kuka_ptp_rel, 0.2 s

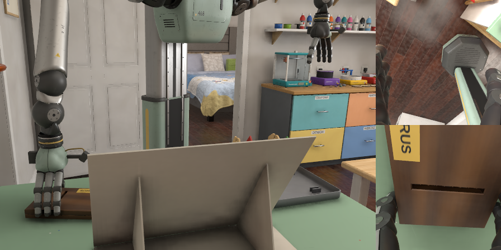R joints 52 90 -122 79 -20 10 125, 179 -682 23, 1 -1 -100, 78 -62 1, 126, tips 0 -63 149, 23 87 138, 0 84 140, -23 81 142. L joints 132 64 -129 124 -81 14 -126, 424 349 371, 0 0 -100, 0 -100 0, 126, tips 0 76 145, 23 -74 147, 0 -74 147, -23 -74 147. Torso joints 841. Base. Camera 1003 -1040 439, -67 71 -25, 72 69 1

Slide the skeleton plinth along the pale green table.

R: PTP_REL {A1 -0.87, A2 0.88, A3 -0.51, A4 1.26, A5 1.55, A6 -0.44, A7 1.34}
R: GRIP(113.9)
R: SET_index({index_x 0.0, index_y -1.2, index_z 0.5})
R: SET_ring({ring_x 0.0, ring_y 1.0, ring_z -0.4})
